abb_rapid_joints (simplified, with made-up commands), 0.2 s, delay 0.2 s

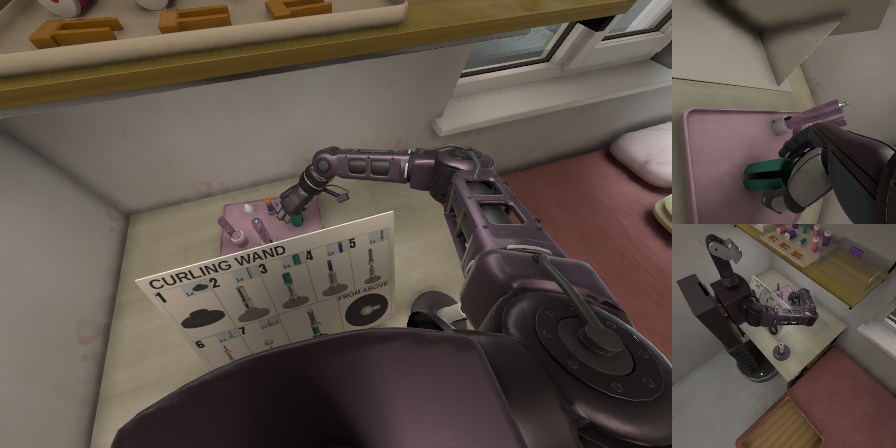R joints 68 28 -91 86 102 -47 -79, 476 28 816, 27 15 -95, -47 88 0, 42, tips 13 12 105, 18 66 105, 3 66 105, -10 67 102, -23 68 92. Torso joints 653. Base. Camera 116 -15 1357, 49 -10 -87, -20 -98 0
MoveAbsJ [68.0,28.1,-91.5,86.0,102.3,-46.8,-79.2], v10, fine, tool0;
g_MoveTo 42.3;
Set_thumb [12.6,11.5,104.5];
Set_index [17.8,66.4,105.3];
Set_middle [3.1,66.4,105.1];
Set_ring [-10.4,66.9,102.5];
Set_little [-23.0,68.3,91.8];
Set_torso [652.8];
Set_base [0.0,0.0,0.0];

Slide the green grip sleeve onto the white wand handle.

g_MoveTo 28.4;
Set_thumb [12.7,18.4,104.5];
Set_index [17.8,58.3,105.3];
Set_middle [3.1,58.4,105.1];
Set_ring [-10.4,58.0,102.5];
Set_little [-23.1,61.6,91.8];
